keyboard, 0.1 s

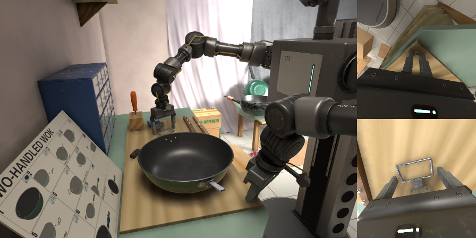R -94 450 1015, 0 100 0, -81 0 -59, 104. L 192 446 510, -19 96 21, -74 0 -67, 17. Base. Camera 475, -2 36 93, 100 5 0

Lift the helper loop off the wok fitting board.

R> x40
